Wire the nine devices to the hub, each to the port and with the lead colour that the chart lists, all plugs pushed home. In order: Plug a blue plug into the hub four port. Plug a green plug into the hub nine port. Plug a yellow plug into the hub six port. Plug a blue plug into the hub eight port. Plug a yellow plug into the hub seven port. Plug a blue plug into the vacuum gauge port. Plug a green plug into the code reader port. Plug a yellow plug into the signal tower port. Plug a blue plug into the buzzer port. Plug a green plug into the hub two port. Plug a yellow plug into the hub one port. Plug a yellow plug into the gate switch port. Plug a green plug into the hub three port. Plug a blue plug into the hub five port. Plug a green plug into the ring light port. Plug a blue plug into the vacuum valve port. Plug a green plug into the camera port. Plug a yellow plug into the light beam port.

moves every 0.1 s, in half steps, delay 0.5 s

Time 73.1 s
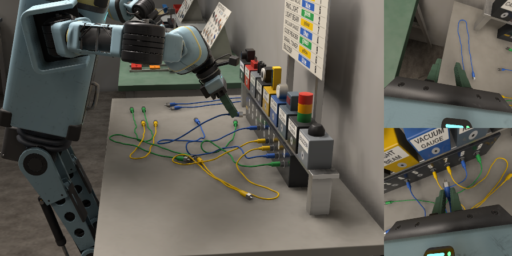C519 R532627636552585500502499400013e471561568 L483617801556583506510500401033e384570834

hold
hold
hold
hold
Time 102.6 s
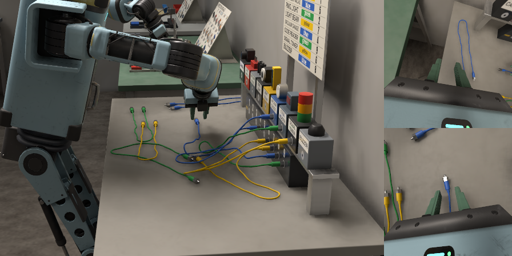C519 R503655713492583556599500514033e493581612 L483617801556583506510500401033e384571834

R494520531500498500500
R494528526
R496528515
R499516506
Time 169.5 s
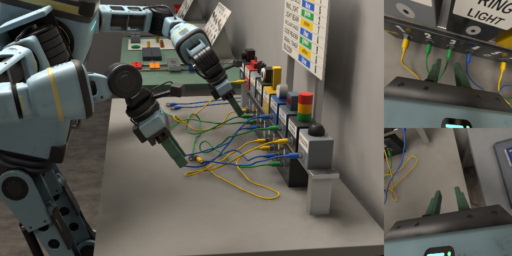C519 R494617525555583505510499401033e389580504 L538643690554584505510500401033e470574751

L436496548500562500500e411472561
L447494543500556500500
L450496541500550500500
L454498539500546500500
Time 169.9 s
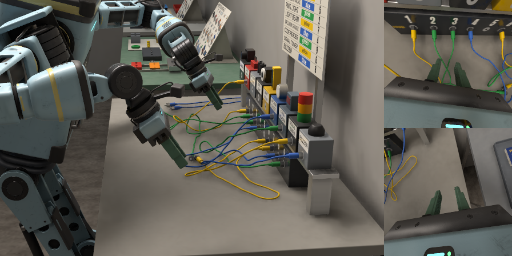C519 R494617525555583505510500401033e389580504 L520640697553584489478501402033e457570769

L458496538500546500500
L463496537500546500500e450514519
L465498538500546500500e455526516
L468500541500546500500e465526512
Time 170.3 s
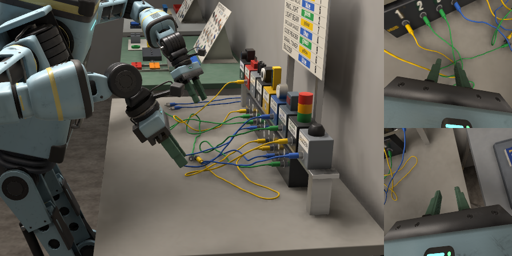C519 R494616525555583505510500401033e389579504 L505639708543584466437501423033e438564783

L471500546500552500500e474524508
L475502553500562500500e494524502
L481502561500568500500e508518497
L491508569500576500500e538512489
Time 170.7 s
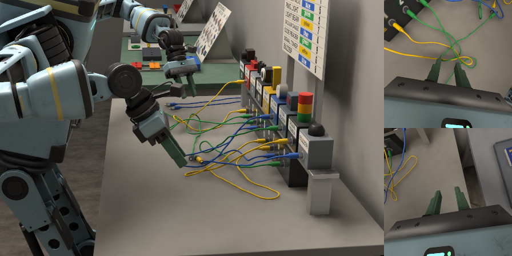C519 R494617525555583505510500401033e389579504 L496638717529584453414500448033e425565789

L504508577499582498500
L509512581500586500500
L512514581500586500500
L513522580502584499500e580504461
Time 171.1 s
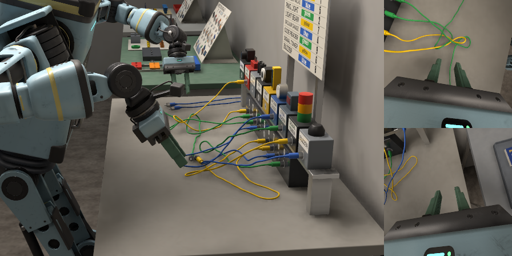C519 R494616525556583505510499401033e389580504 L490638727508583446401500485033e419570791

L509532578503582501500e573504458
L504546563503568501500e557512464
L499562544503550501500
L494560523504528499500
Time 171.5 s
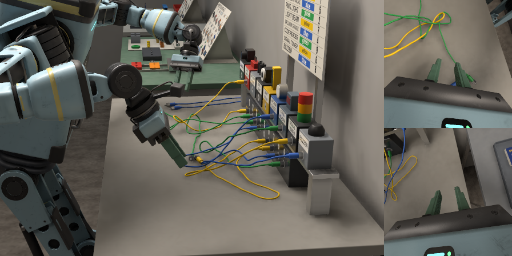C519 R494617525555583505510499400033e389580504 L489639741480583448407501536033e430573787

L493546507
L494526499
hold
hold
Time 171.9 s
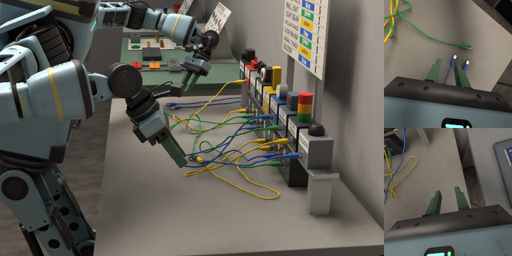C519 R494617525555583505510499400033e389580504 L491646759452582470449501586033e444575779

hold
hold
L483508497500502500500
L470518491500504500500
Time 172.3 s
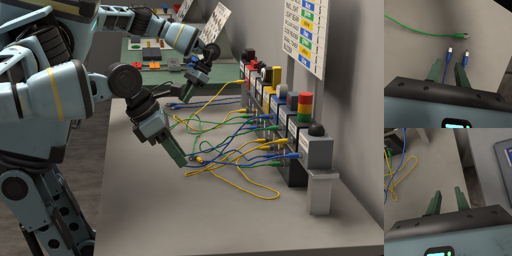C519 R494617525555583505510499401033e389580504 L489655762448582477460500592033e447579777

L472528490
L482530495499502498500
L492520498
hold
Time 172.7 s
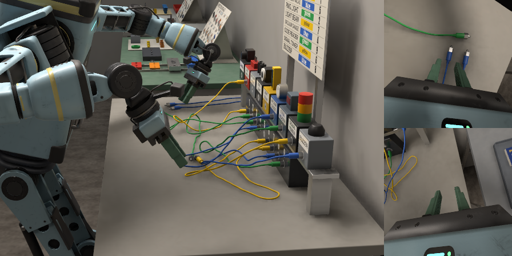C519 R494617525555583505510499401033e389580504 L489656762449583477460500591033e447579777

hold
L502502499500500500467
hold
hold
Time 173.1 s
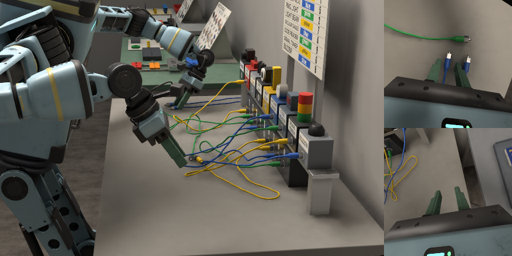C519 R494617525555583505510499401033e389580504 L484662760448583478462500592033e444580779

L501500494
hold
hold
hold
hold
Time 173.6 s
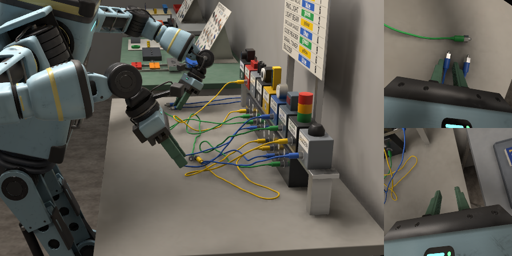C519 R494617525555583505510499401033e389580504 L483662761448583479462500592016e444581779

hold
L498472501
L500442500500498500500
L507410488500490500500
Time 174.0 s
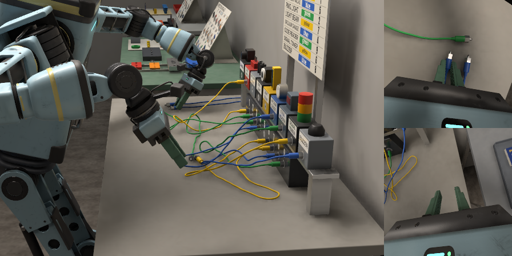C519 R494617525555583505510499401033e389580504 L484662760448583479462500592013e444581779

L511394471501478502500e483456514
L523406438501452502500e485462510
L535436409498428501500e487478509
L541468397498418501500
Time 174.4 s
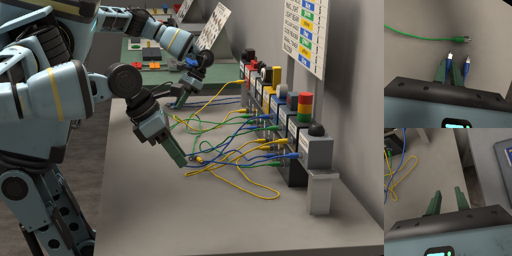C519 R494617525555583505510499401033e389580504 L483660760448583478462500592013e443580779

L545492392498412501500
L549500390499410498500
L546504389499412498500
L541504400497420499500e500488500
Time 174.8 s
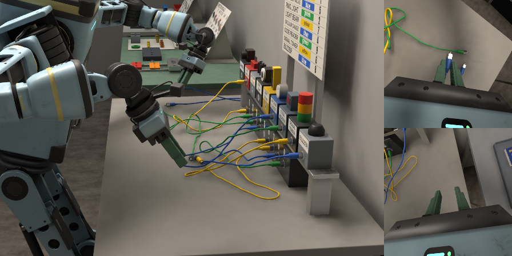C519 R494616525555583505510499401033e389580504 L487639753454583470444500583013e439571782

L537506412497428499500e513482494
L537504422500436500500
L529504432500444500500
L525502440499452498500
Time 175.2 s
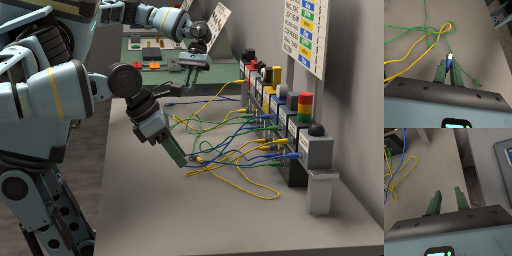C519 R494617526555583505510499401033e389580504 L496636730481584449406499533013e436571784

L522504447500456500500
L522502447500456500500
L523502445500454500500e542502469
L523502445500454500500e540524470
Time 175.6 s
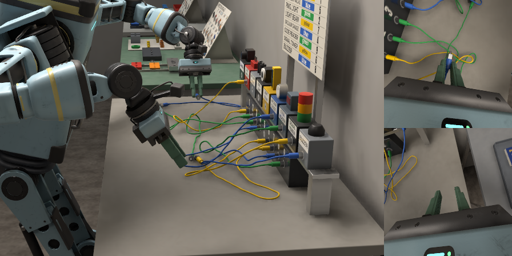C519 R494617525555583505510499400033e389580504 L505637710511584447402499479013e439568783

L523502448500454500500e543538464
L525504444498452501500
L530502434498444501500
L532504425500438500500
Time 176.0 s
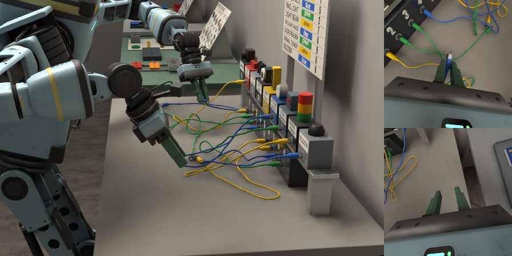C519 R494617525555583505510499400033e389580504 L510637698529584454415500447013e446565778

L540504417500430500500
L554506408498422501500e583526352
L565508417501428502500e567518349
L574512445501448502500e540514381
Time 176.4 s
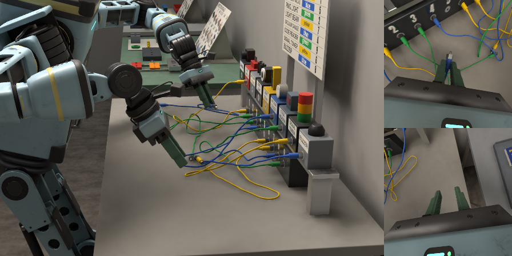C519 R494617526555583505510499400033e389580504 L515638686543584466438500421013e456571770

L577524474500472500500
L577548499500490500500
L565558507
L539556507
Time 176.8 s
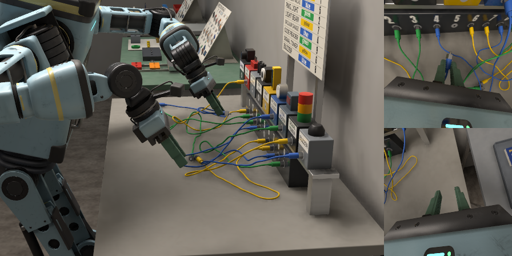C519 R494617526555583505510499400033e389580504 L524639668554584492485499401013e473578745

L518540505
hold
L501504502
hold
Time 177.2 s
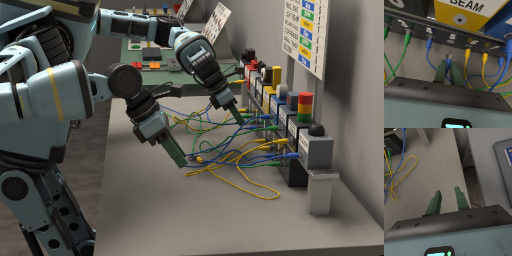C519 R494617525555583505510499400033e389580504 L541644660554584506511501401013e479582725

hold
hold
L504500502498498501500
L508498502
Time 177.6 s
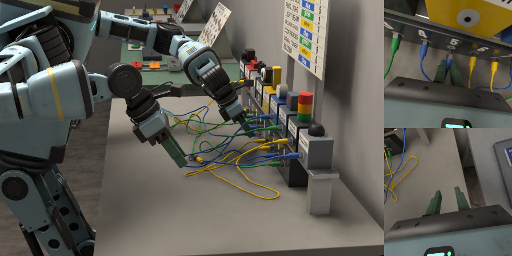C519 R494617525555583505510499401033e389580504 L546652661554584506510500401013e479587722

L510498500
L513498501
L516500502
L513500501
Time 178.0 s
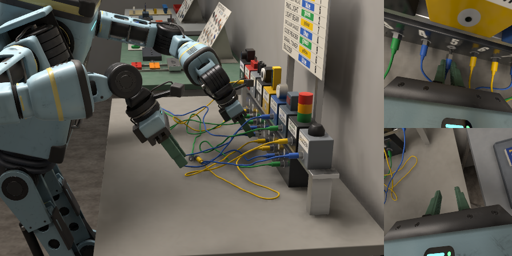C519 R494617525555583505510499400033e389580504 L546653661554584506510500401013e479587722

L511498502
hold
hold
hold
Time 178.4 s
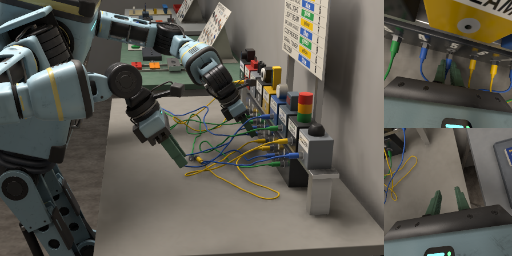C519 R494617525555583505510499400033e389580504 L548652661554584506511500401013e479587721

L514500503
L519498504
L524498503
L528500505
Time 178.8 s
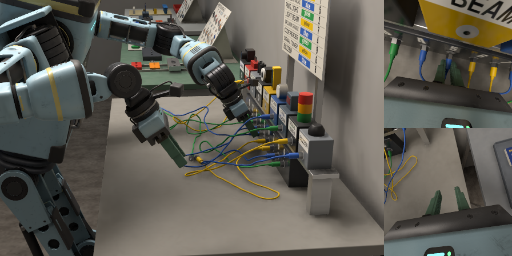C519 R494617525555583505510499401033e389580504 L549652661553585506511500401013e479587720

hold
L519498504
L509498503
L498498501
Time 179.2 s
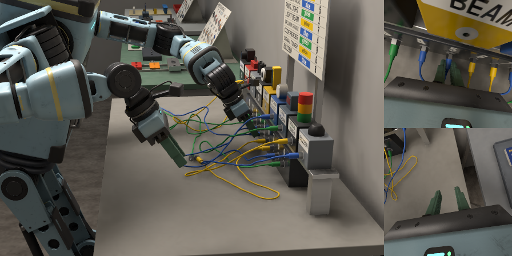C519 R494616525555583505510499401033e389580504 L550652661552585506511500401013e479587720

L497498502
hold
hold
hold
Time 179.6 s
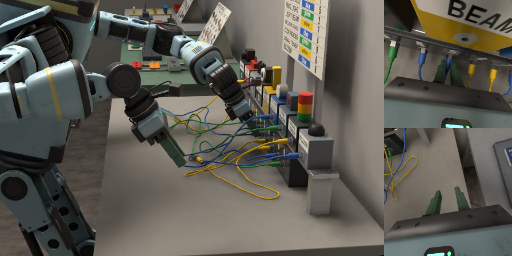C519 R494616525556583505510499401033e389580504 L551652661552585506511500401013e479587719

L500500500500500500500
hold
hold
hold
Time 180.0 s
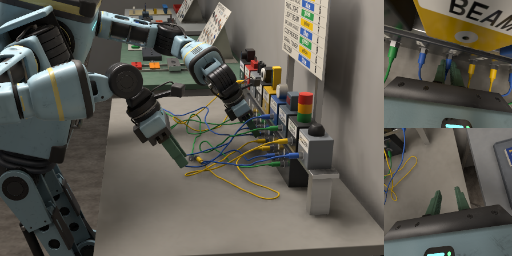C519 R495617525555583505510499400033e389580504 L551652661553584505511500401013e479587720

L498500501500500500513
hold
hold
hold
L499498498500500500507
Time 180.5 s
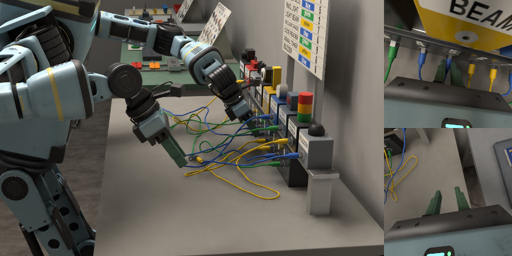C519 R494617525555583505510499401033e389580504 L551652661554584505510499401013e479587720

L487482499
L472460497
L452448496
L431448494
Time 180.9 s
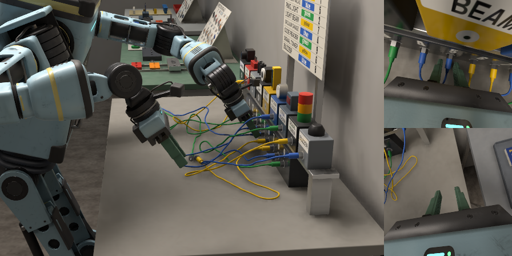C519 R494617525555583505510499401033e389580504 L550652661554584505510499401026e479587720

L417452491502508499500
L408454490502522499500
L402452487500542500500e489466558
L402448484500562500500e483460564
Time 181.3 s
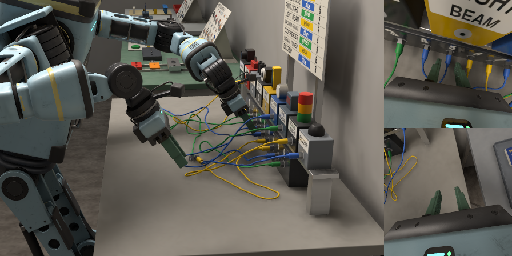C519 R494617525555583505510499401033e389580504 L546647661554584505510499401033e479585723

L413466479502576499500e479472562
L432490474501582497500e477484555
L445512472500584500500e480494545
L454522471500586500500e485496535
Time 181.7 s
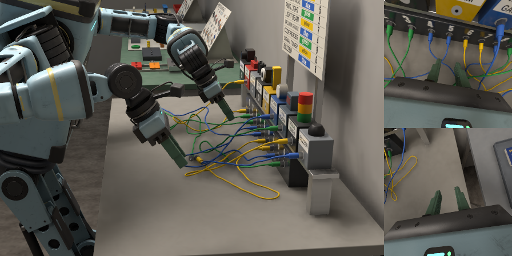C519 R494617525555583505510500401033e389580504 L527636659554584499498500400033e478580731

L460528474498582501500e490496521
L467524476497574499500e497482507
L475524481497570499500e501484497
L483528485499564498500e504502492
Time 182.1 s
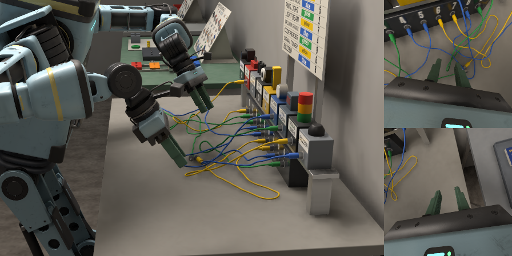C519 R494616525555583505510499401033e389580504 L510631654546583470445500416033e474573745

L489528491499558498500
L493550490498548501500
L497568485497536499500
L497572485499522498500
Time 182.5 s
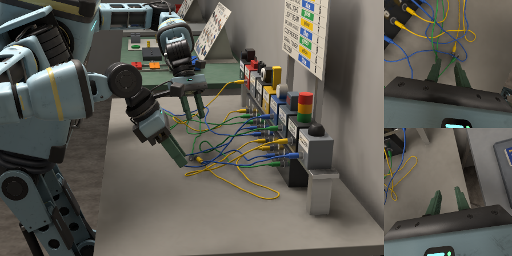C519 R494617526555583505510499401033e389580504 L502636649521583449408500461033e472571749

L499556488
L501530494
L499510498
hold
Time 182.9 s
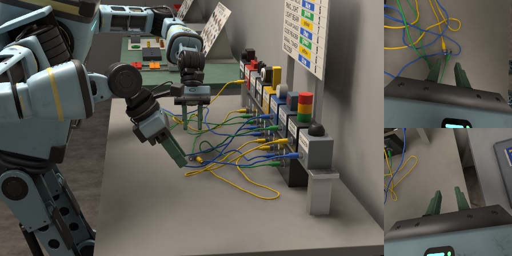C519 R494617525555583505510499401033e389580504 L500646646500583444400499499033e473575746

hold
hold
hold
hold
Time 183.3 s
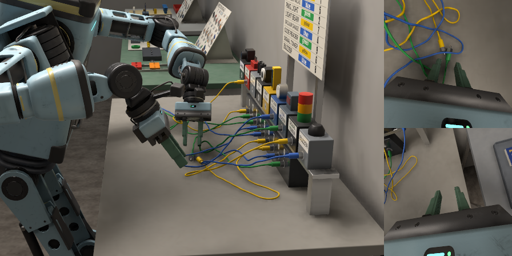C519 R494617525555583505510499401033e389580504 L499656644497583444400500506033e473584742

L503500501
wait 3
L498510487501502502500
L496520476501504502500
L495528479500504500500
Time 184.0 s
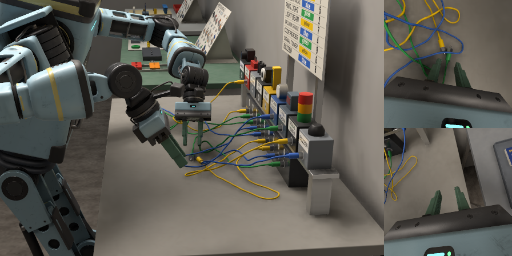C519 R494617525555583505510499400033e389580504 L499655644497583444400500506033e473584742

L498528489
L499518496
hold
L500500500
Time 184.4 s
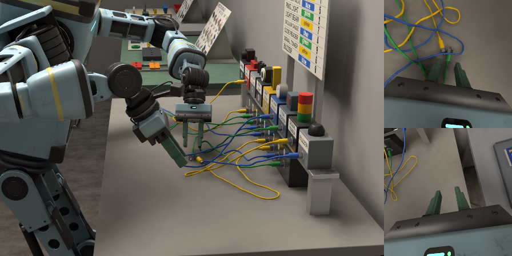C519 R494617526555583505510499400033e389580504 L499657642496583444400500507033e474585741

L500500500500500500483
hold
hold
hold
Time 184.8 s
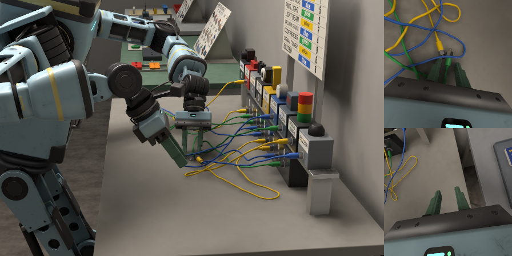C519 R494617525555583505510499401033e389580504 L499662640495583444400500509033e474588737

hold
L498500494
L499500488500500500484
hold
